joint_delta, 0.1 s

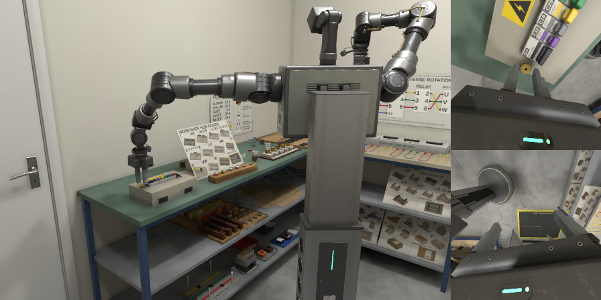R joints -30 146 61 116 -77 47 101, 418 -259 532, 0 0 -100, 90 -44 0, 110. L joints 57 98 -104 73 -45 16 -135, 172 786 102, 0 1 -100, -45 -89 -1, 29. Torso joints 902. Base. Camera -1313 387 635, 97 1 -25, 1 -100 -1

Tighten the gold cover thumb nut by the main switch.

R500501500498499501499500 L560508481501457487760500 B500500500
